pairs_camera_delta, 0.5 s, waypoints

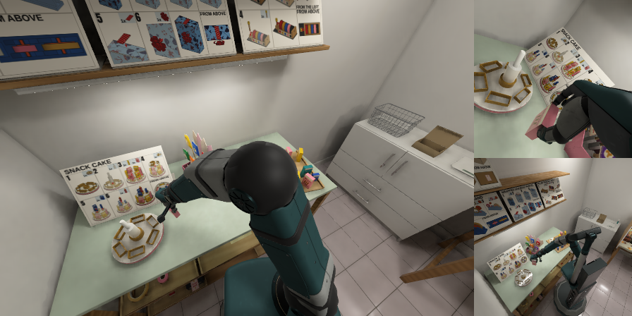R -290 207 677, -5 70 71, -82 -44 38, 31, tips 15 15 124, 15 78 125, 6 45 64. Base. Head -3 45. Camera 786, 0 -71 -70

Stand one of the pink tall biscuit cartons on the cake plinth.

position x=-109 y=+14 z=+4 rotation rx=-5.6 ry=+0.1 rz=+1.4 grip=-15 thumb thumb_x=+0 thumb_y=+6 thumb_z=-1 index index_x=+0 index_y=-6 index_z=-1 middle middle_x=+0 middle_y=+0 middle_z=+0 | base forward=+0 left=+0 turn_left=+0.0
